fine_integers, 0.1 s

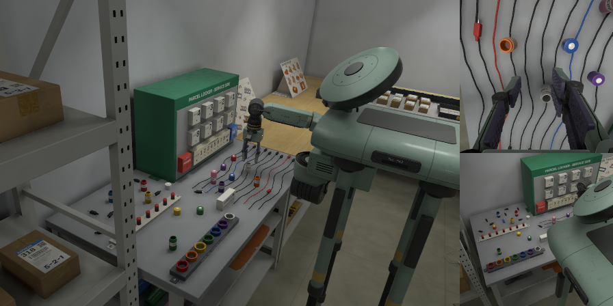R 573 -255 114, -1 1 -100, 99 14 -1, 44. Base. Camera -9 1142 857, 40 -81 -43, -88 -48 8
57278,-25547,11437,-20467,-23674,-1,4443,0,0,0

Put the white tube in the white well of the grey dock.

59725,-29729,9539,-21695,-22786,36,4445,-24,-23,-2
